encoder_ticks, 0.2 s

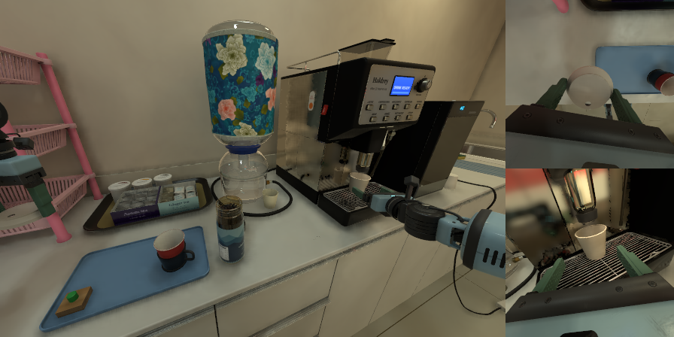R joints 75 87 -58 100 -6 -31 -83, 606 -607 121, 94 -31 -14, -31 -95 -1, 96. L joints 137 30 -92 41 96 -107 2, 645 359 209, 0 0 -100, -17 -99 0, 81. Torso joints 393. Base. Head -17 22. Camera 208 -27 434, 89 -27 -38, -30 -96 0
2901,3036,1390,3189,1982,1696,1104,96,3607,2387,1002,2518,3136,825,2076,81,393,0,0,2048,1853,2300

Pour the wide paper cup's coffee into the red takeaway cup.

2959,2985,1351,3111,1998,1729,1065,96,3605,2386,1001,2516,3135,826,2075,79,394,0,0,2048,1852,2300
